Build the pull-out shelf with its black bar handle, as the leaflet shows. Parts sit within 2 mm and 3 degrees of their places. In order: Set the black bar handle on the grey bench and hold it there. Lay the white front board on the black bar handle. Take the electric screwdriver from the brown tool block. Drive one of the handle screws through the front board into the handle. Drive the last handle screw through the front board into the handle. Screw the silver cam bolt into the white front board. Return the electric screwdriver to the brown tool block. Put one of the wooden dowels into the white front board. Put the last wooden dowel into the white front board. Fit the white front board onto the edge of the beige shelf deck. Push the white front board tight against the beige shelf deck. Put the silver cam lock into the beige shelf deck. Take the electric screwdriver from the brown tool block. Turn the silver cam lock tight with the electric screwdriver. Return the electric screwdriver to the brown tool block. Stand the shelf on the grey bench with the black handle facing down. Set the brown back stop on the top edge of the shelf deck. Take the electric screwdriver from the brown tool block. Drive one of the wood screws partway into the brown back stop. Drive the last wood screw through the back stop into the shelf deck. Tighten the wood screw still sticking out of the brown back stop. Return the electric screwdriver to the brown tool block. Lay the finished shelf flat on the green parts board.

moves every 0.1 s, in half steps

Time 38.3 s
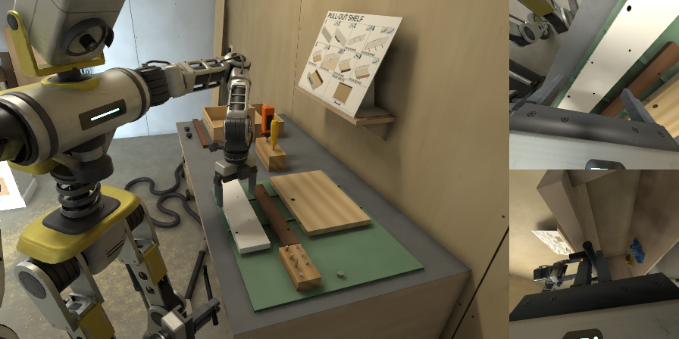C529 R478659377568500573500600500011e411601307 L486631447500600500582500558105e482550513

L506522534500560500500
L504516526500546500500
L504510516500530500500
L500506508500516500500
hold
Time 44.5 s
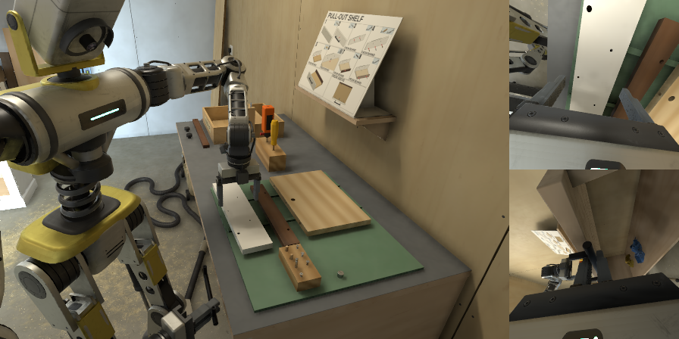C529 R478659377568500573500600500011e411601307 L487637451499600500594501533100e478554517

L500534500
L500530500
L498526500
L500516500e508498494
hold
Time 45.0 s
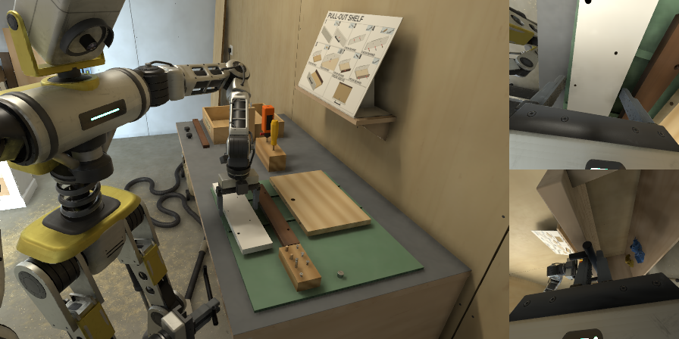C529 R478659377568500573500600500011e411601307 L487646451500600501594500533100e481556514

hold
hold
L500498500500500500460
L500500500500500500460
L500500500500500500460
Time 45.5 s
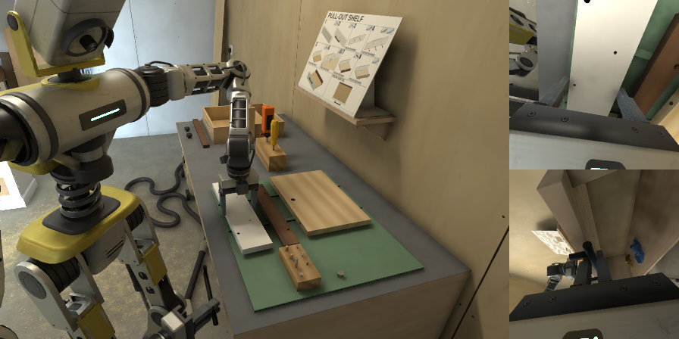C529 R478659377568500573500600500011e411601307 L487646451500600501594500533084e481556514

L500500500500500500490
L500500500500500500490
L500500500500500500490
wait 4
L500472496500498500500
L500448492500490500500
L502452480500472500500
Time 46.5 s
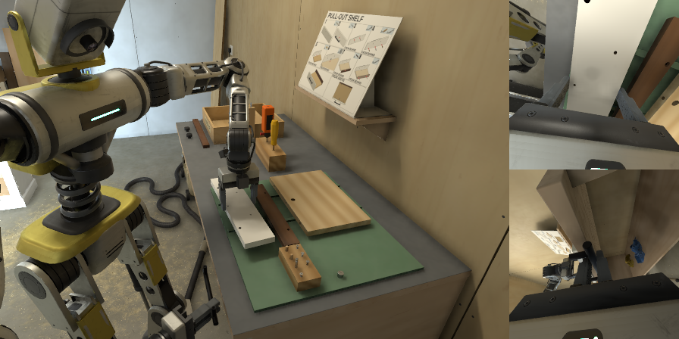C529 R478659377568500573500600500011e411601307 L487640450499600501593500536084e480554515

L502466466500452500500
L502476458500442500500
L500480456500438498500
L500480456500438498500
L499482454500438500500e532494460
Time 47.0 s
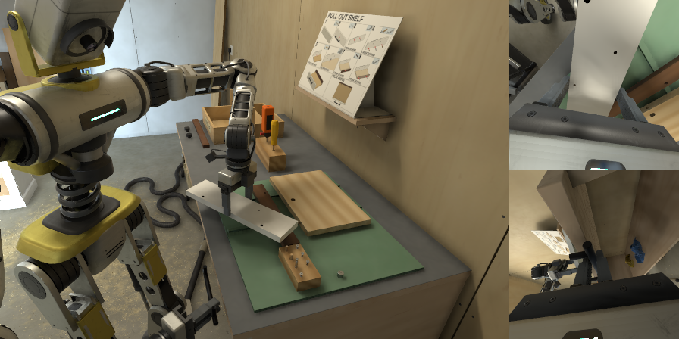C529 R478659377568500573500600500011e411601307 L487633438500600500556500583084e487554507

L502484456500436500500e530494458
L502486456500436500500e528496460
L500490458500442500500
L500492462500448500500
L500496470500458500500
